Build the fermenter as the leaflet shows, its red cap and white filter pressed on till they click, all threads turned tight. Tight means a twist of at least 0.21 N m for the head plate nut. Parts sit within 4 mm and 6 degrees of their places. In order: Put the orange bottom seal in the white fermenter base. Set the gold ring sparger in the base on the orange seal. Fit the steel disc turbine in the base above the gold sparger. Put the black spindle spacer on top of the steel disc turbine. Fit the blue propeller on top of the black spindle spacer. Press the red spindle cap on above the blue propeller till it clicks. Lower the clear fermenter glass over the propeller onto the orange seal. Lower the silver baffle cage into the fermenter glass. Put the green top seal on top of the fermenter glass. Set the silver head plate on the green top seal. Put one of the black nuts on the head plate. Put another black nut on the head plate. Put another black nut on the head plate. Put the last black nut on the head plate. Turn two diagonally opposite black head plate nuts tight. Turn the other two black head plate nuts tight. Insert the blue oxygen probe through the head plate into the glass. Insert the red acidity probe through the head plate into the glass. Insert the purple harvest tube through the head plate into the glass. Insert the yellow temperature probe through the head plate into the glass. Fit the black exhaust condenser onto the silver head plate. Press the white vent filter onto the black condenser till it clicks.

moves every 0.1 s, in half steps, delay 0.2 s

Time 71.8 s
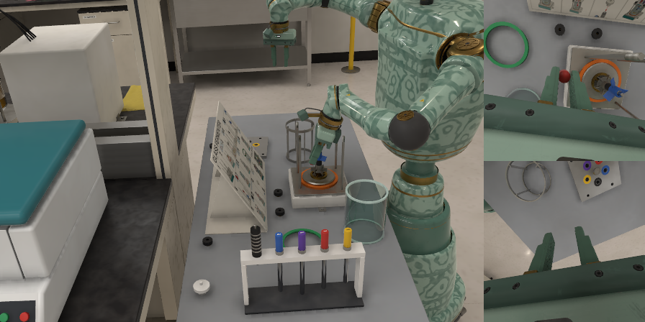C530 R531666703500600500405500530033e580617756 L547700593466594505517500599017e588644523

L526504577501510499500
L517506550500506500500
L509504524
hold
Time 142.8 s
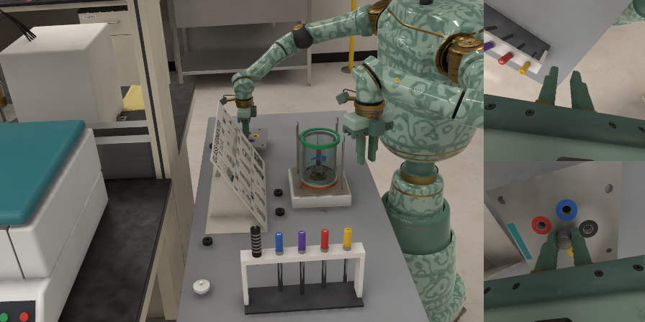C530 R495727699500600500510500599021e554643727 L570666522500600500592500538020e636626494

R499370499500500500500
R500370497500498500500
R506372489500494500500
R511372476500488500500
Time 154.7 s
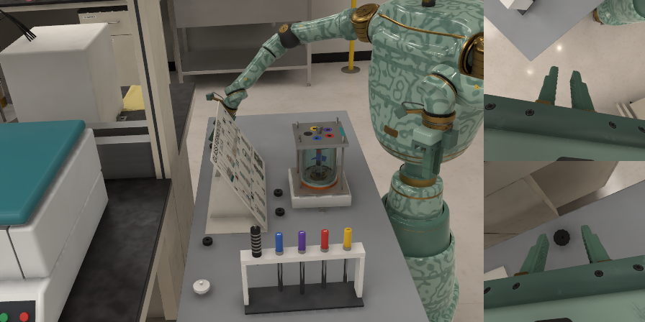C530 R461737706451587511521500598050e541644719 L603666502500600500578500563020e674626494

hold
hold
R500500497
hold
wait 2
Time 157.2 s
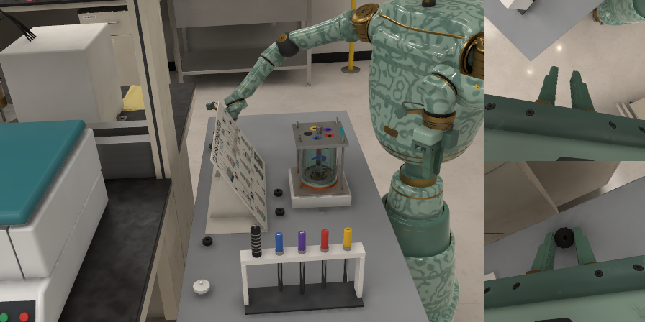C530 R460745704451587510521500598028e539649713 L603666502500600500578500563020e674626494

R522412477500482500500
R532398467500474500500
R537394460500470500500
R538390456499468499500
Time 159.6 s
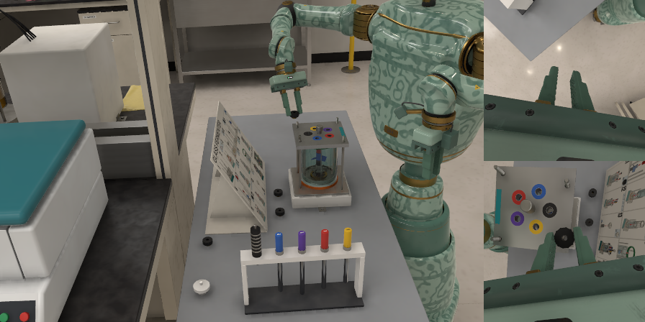C530 R538682625516587453405500469028e540625722 L603666502500600500578500563020e674626494

hold
R500500500
hold
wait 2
R504506504500498500500
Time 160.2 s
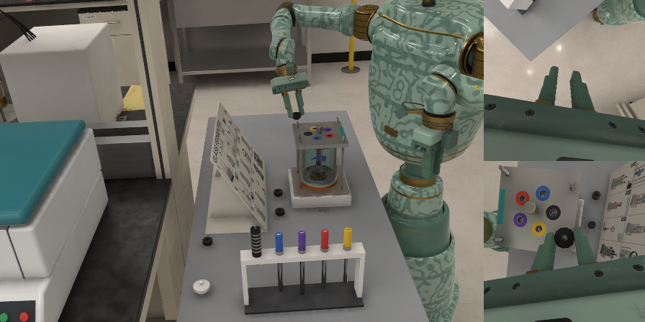C530 R538682625516587452405500469028e540625722 L603666502500600500578500563020e674626494

R505512509
R504510507
R503508503
R503506500
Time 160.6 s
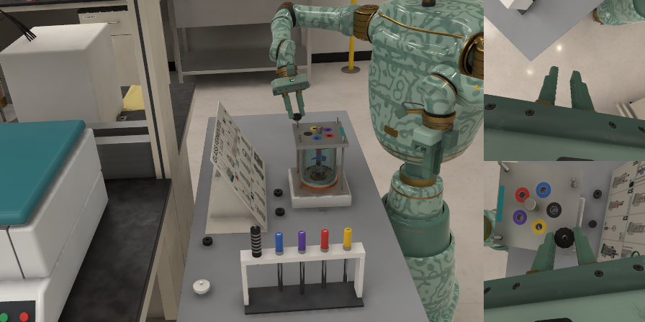C530 R538683626516587453405500469028e540626723 L603666502500600500578500563020e674626494

R500508500
R500512500
R501516501
R501516501
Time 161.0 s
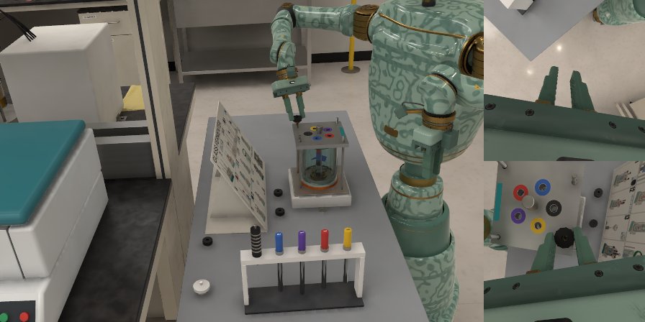C530 R538686626516587453405500468028e540627723 L603666502500600500578500563020e674626494

R500514500
R500508500
hold
hold
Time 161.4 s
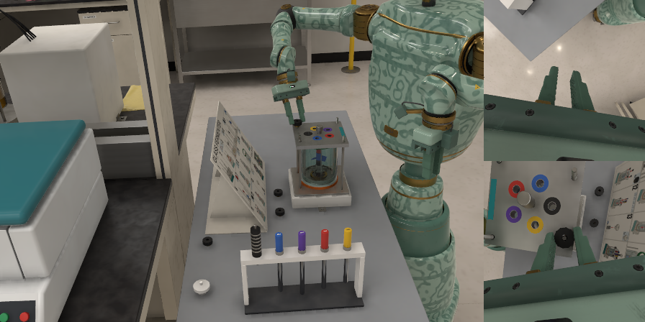C530 R539689626516587453405500468028e540628722 L603666502500600500578500563020e674626494

R500500500500500500516
hold
hold
hold
R500488503
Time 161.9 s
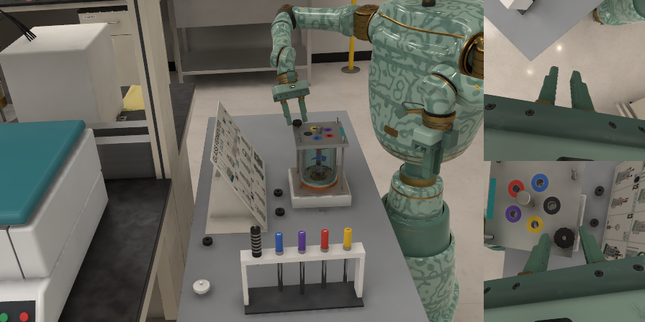C530 R538689626516587453405500468044e540628722 L603666502500600500578500563020e674626494

R498466504501502501500
R484448524510506505500
R461442558522514506500
R443446586532522508500
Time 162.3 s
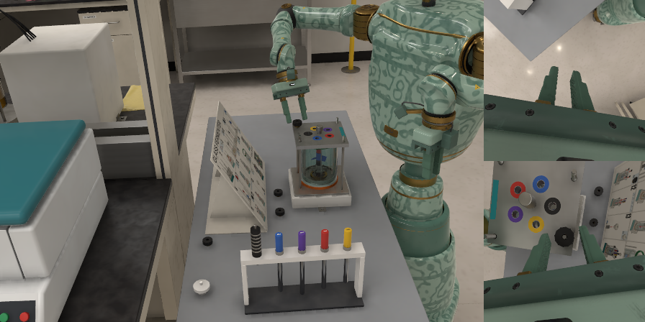C530 R538684627515588454405500470044e541625724 L603666502500600500578500563020e674626494

R433452601539526510500
R432458603542526507500
R433462601542526504500e506472503 Le500502500
R446470586535522503500
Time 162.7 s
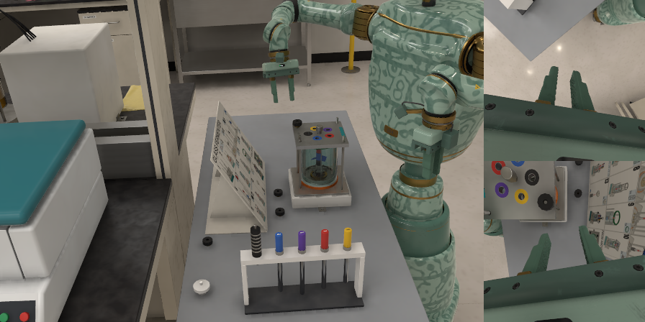C530 R525672647503597475401500486044e545620729 L603666502500600500578500563020e674626494

R461476564528516501500
R477486540520510501500
hold
hold
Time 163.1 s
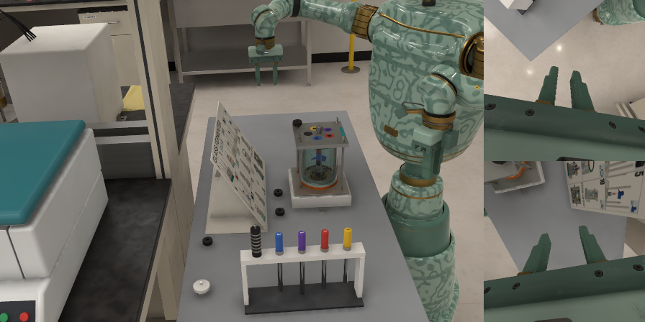C530 R515666663500600498400500501044e546616729 L603666502500600500578500563020e674626494

hold
B500501498
B500503493
R500498500 B499506485
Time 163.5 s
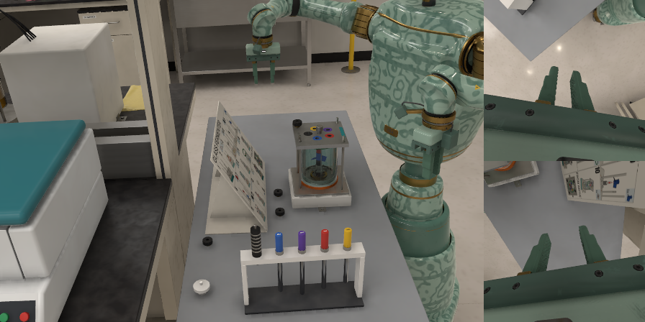C530 R514666664500600500400500502044e546616729 L603666502500600500578500563020e673626493

R500498500 B499509477
B499512469
B498515462
B498517455
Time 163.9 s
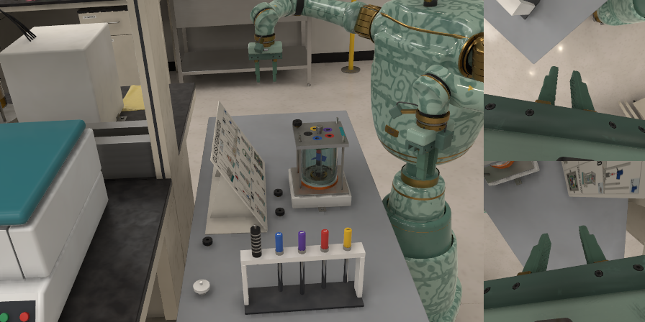C530 R519666670500600500400500509044e555616732 L596666502500600500582500557020e666626489

B498520449
B498523443
B498525438
B498526433
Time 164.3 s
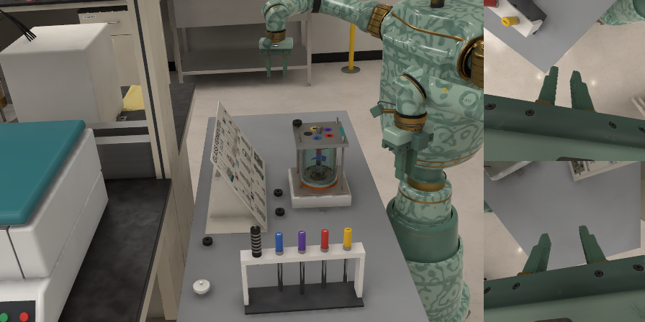C530 R530666680500600500402500522044e577616737 L584666503500600500589500546020e649626479

B498528428
B498530424
B498531422
B498531421
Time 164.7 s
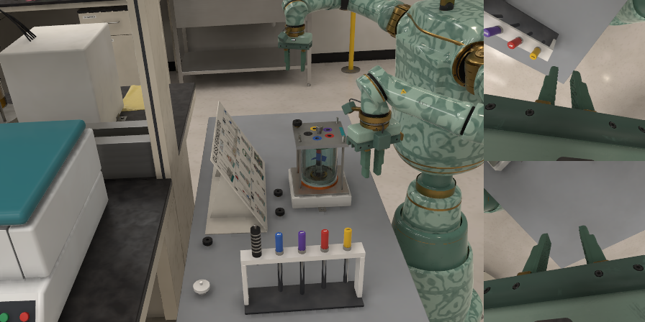C530 R549666692500600500409500542044e608616738 L564666508500600500597500526020e622626471

B498532419
B498532420
B498532419
B498531421
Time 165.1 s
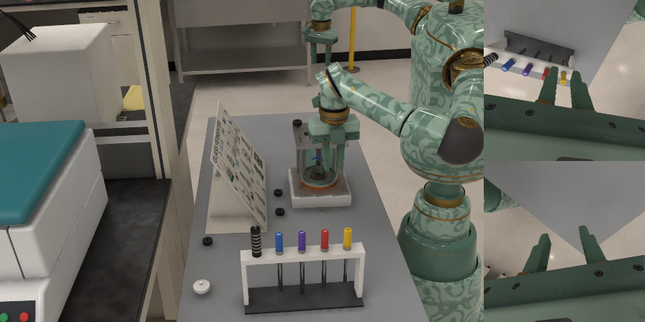C530 R574666701500600500423500563044e643616731 L544666519500600500600500501020e590626469

B498530423
B498530425
B498528430
B498526434
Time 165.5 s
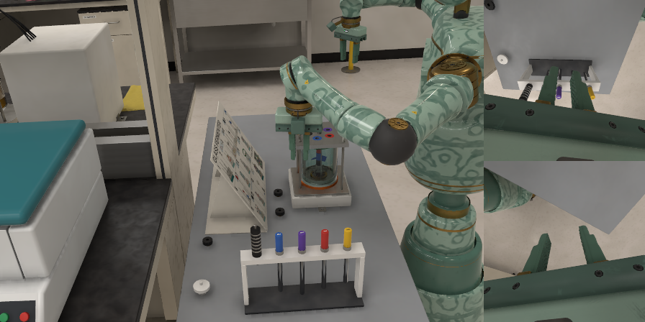C530 R601666704500600500440500580044e675616716 L527666535500600500597500477020e560626475

B499524439
B499522444
B498519450
B498517456
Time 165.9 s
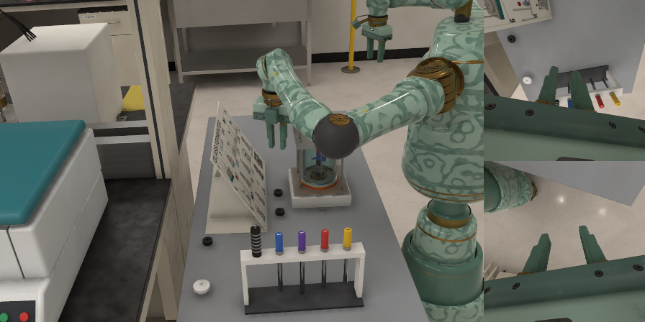C530 R622666701500600500458500591044e696616700 L516666550500600500591500458020e537626485

B498515463
B499512470
B499509478
B499505486
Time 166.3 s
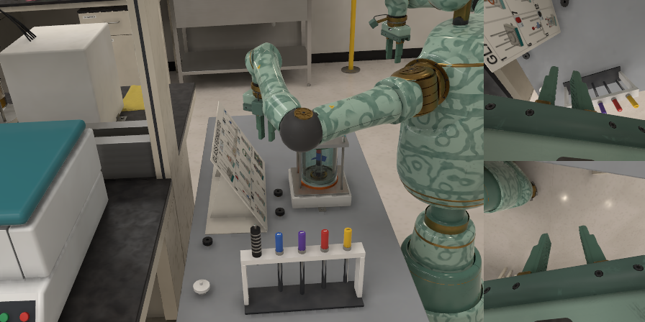C530 R637666697500600500471500596044e708616687 L510666562500600500584500446020e524626493

hold
hold
hold
hold
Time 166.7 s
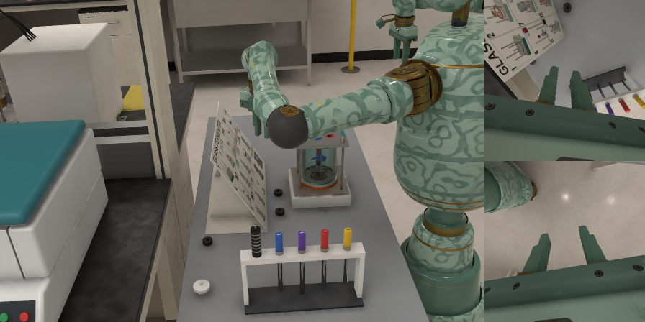C530 R639666696500600500473500596044e710616684 L509666564500600500583500444020e522626494

hold
hold
hold
L487490495501490499530
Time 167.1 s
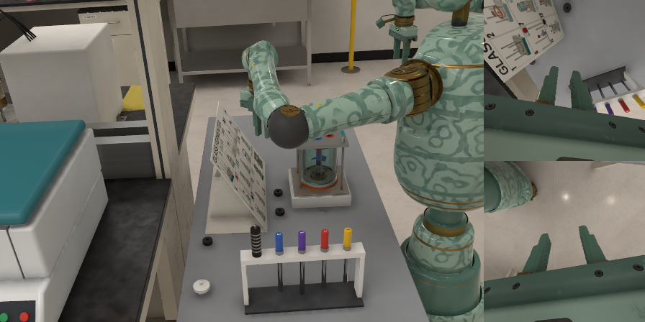C530 R639666696500600500473500596044e710616684 L509666564500600500583500444020e522626494

L472484491506478497500
L452490484511464495500
L434502479514450495500
L421518478517444495500
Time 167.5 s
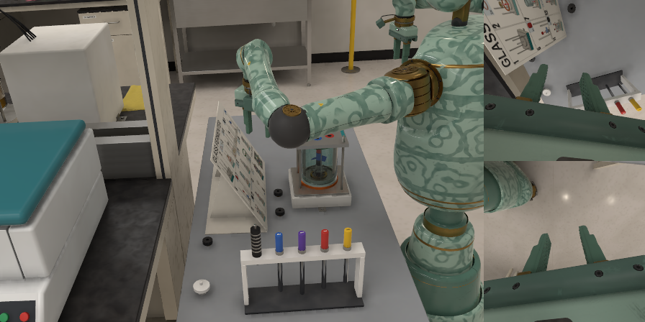C530 R639666696500600500473500596044e710616684 L503664562502600504591500458050e523626492

L414530476520438498500
L413538475520438501500
L413546475520438503500
L419564478518442505500
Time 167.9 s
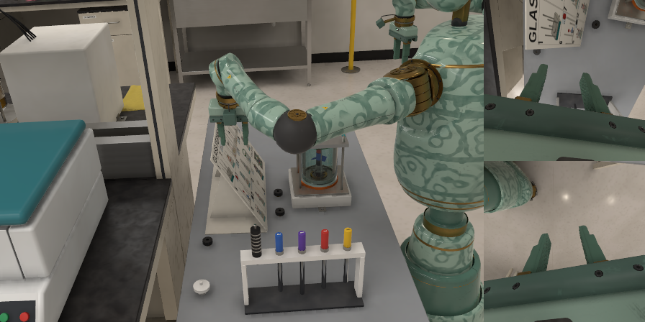C530 R639666696500600500473500596044e710616684 L485670557500598519600499502050e525627488

L429582479515450508500
L444596484511462506500
L459604486508472506500
L475610491505480506500
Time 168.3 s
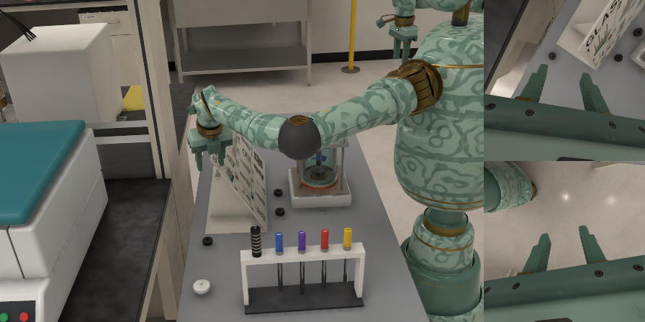C530 R639666696500600500473500596044e710616684 L469687553489595528592499540050e526630486

L485614495504488504500
L493616498
L499618499501498501500
L503610500
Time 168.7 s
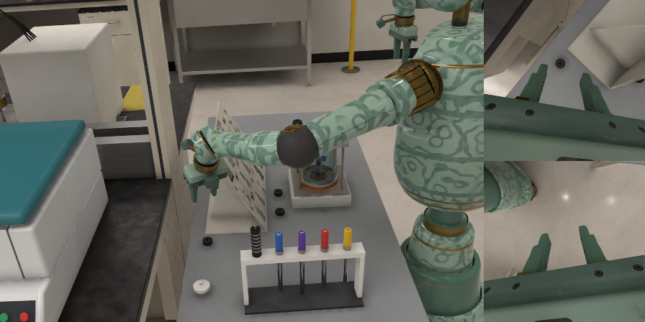C530 R639666696500600500473500596044e710616684 L464712552484594530587500549050e525638490

L504602502e495542535
L503580500
L503556500
L503530500
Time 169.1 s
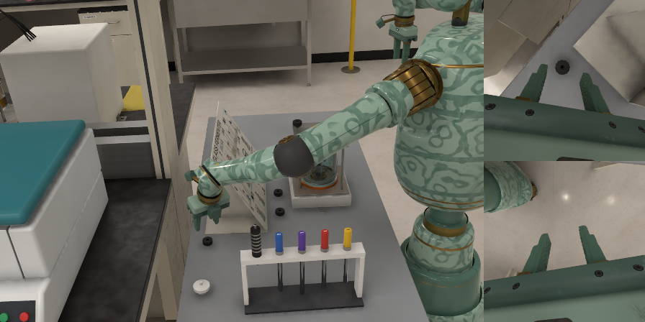C530 R639666696500600500473500596044e710616684 L464734552483594530587500550050e525647497

hold
hold
hold
L498518504
L494536508
